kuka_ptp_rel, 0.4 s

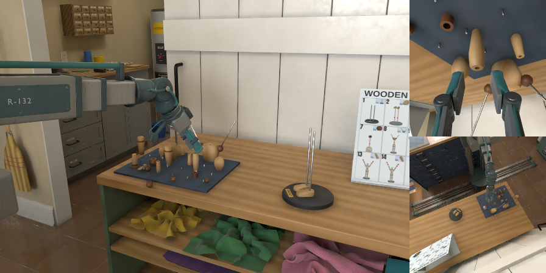R joints 12 84 51 78 -12 -54 22, 726 -185 98, 46 -27 -85, 50 87 0, 32. Torso joints 703. Base. Camera -228 -732 474, 84 45 -30, 47 -88 -2

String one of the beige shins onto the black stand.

PTP_REL {A1 -0.07, A2 -1.81, A3 0.7, A4 0.6, A5 -0.32, A6 1.75, A7 0.53}
